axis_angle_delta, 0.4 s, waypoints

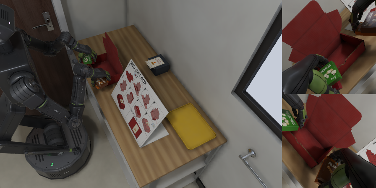R 430 -104 108, 3 1 -100, 96 29 3, 81, tips 16 -2 125, 21 95 127, 4 93 126, -12 94 122, -28 93 108. L 416 104 106, -1 0 -100, -98 21 1, 80, tips 15 0 125, 21 -95 126, 4 -96 125, -13 -96 122, -28 -93 108. Base. Camera 224 -1043 1188, 29 54 -79, 90 -44 3

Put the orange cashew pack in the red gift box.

right position: -0.5 0.2 0.3; rotation: -0.17 -0.96 0.23 0.3; gripper: 6.6; thumb: -0.1 1.1 0.1; index: 0.0 -0.1 0.0; middle: 0.0 -0.7 0.0; ring: 0.0 -0.4 0.0; little: 0.1 0.1 0.0
left position: -0.5 0.2 0.2; rotation: -0.18 -0.98 0.09 0.3; gripper: 6.6; thumb: 0.0 -1.0 0.1; index: 0.0 0.4 0.0; middle: 0.0 0.2 0.0; ring: 0.0 0.2 0.0; little: 0.0 0.0 0.0
base: 0.0 0.0 0.0
